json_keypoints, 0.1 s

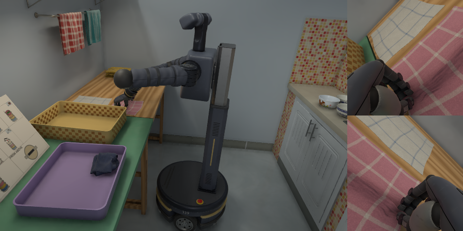R 514 -81 14, 1 0 -100, 98 22 1, 0, tips 16 38 122, 21 52 124, 4 52 124, -13 50 122, -28 51 109. L 491 121 14, 1 -1 -100, -100 4 -1, 0, tips 16 -37 123, 21 -51 124, 5 -51 124, -12 -49 122, -28 -51 110. Base. Camera -124 1442 679, 18 -88 -43, -97 -23 5
{"right": {"points": [512.2, -81.1, 133.7, 503.9, -82.7, 13.5, 523.4, -78.4, 13.8], "thumb": [15.8, 38.2, 122.3], "index": [20.6, 51.6, 124.2], "middle": [4.0, 51.5, 123.7], "ring": [-12.9, 49.7, 121.7], "little": [-27.9, 51.4, 109.4]}, "left": {"points": [489.8, 122.0, 133.8, 481.1, 121.5, 13.7, 501.1, 120.7, 13.9], "thumb": [16.0, -37.3, 122.6], "index": [21.2, -51.0, 124.5], "middle": [4.5, -51.2, 123.5], "ring": [-12.3, -49.2, 121.6], "little": [-28.0, -51.5, 109.6]}, "base": [0.0, 0.0, 0.000]}

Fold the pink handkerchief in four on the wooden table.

{"right": {"points": [512.8, -81.2, 130.9, 503.9, -83.0, 10.8, 523.4, -78.7, 11.0], "thumb": [16.8, 48.7, 118.8], "index": [20.4, 44.2, 121.7], "middle": [4.1, 49.4, 123.5], "ring": [-12.9, 48.5, 121.7], "little": [-27.8, 49.7, 109.4]}, "left": {"points": [489.8, 121.5, 131.1, 480.5, 121.1, 11.0, 500.5, 120.3, 11.2], "thumb": [16.8, -48.0, 119.0], "index": [20.4, -43.3, 121.8], "middle": [4.6, -49.4, 123.3], "ring": [-12.3, -47.9, 121.6], "little": [-27.5, -49.3, 109.6]}, "base": [-0.1, 0.0, 0.000]}
